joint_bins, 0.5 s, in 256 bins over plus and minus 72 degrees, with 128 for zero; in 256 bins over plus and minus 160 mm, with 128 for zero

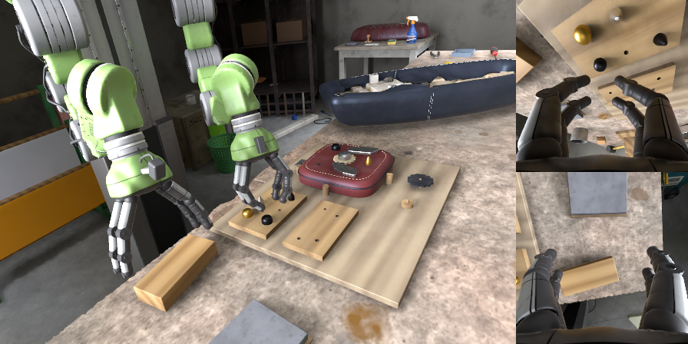R joints 17 -29 75 79 130 134 -152, 482 -322 135, 31 -9 -94, -10 -99 7, 126, tips 18 -74 147, 18 74 147, -18 74 147, -18 -74 147. L joints -35 6 37 79 131 129 51, 514 -90 90, 29 -14 -95, 45 89 1, 34, tips 19 25 146, 18 -25 146, -18 -25 146, -18 25 146. Torso joints 750. Base. Camera 899 -543 472, -59 66 -47, 78 61 -12

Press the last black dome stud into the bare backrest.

128 128 128 128 128 128 128 255 128 128 128 128 128 128 128 128 128 128 128 128 127 129 125 128 131 124 131 70 128 128 128 128 128 128 128 128 128 128 128 128 128 128 128 128
